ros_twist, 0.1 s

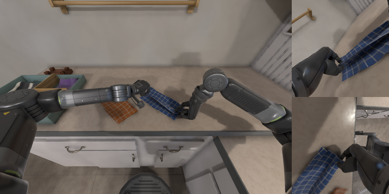R 401 -161 37, 39 64 -66, -61 -35 -71, 0, tips 14 41 123, 17 54 124, 7 45 63, -10 43 56, -22 42 51. L 542 -4 35, 43 -20 -88, -63 63 -45, 0, tips 15 -40 124, 17 -53 124, 7 -45 63, -10 -43 56, -22 -42 51. Base. Head 0 42. Camera 91 -1 436, 72 0 -69, 0 -100 0

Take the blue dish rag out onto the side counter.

right_twist: {linear: {x: 0.012, y: -0.010, z: -0.005}, angular: {x: 0.00, y: 0.00, z: 0.00}}
right_gripper: {position: 0.000}
right_thumb: {thumb_x: 0.000, thumb_y: 0.000, thumb_z: 0.000}
right_index: {index_x: 0.000, index_y: 0.000, index_z: 0.000}
right_middle: {middle_x: 0.000, middle_y: 0.000, middle_z: 0.000}
right_ring: {ring_x: 0.000, ring_y: 0.000, ring_z: 0.000}
right_little: {little_x: 0.000, little_y: 0.000, little_z: 0.000}
left_twist: {linear: {x: 0.002, y: -0.005, z: -0.011}, angular: {x: 0.00, y: 0.00, z: 0.00}}
left_gripper: {position: 0.000}
left_thumb: {thumb_x: 0.000, thumb_y: 0.000, thumb_z: 0.000}
left_index: {index_x: 0.000, index_y: 0.000, index_z: 0.000}
left_middle: {middle_x: 0.000, middle_y: 0.000, middle_z: 0.000}
left_ring: {ring_x: 0.000, ring_y: 0.000, ring_z: 0.000}
left_little: {little_x: 0.000, little_y: 0.000, little_z: 0.000}
cmd_vel: {linear: {x: 0.000, y: 0.000}, angular: {z: 0.00}}
head: {pan: 0.00, tilt: 0.00}
